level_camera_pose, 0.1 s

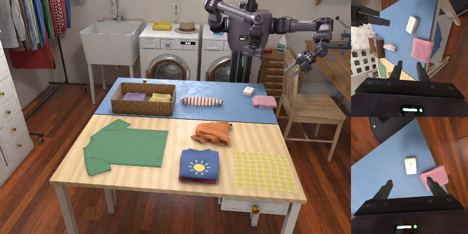R 485 677 1764, 0 100 0, 86 0 -52, 93. L 669 662 1608, -71 70 10, 69 72 -9, 38. Base. Camera 870, 0 51 86, 100 0 0
R621669691500600500586500448093 L667665652429570510569572491038 B500500500

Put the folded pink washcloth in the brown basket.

R622675691500600500586500448089 L668671652425566510565575492041
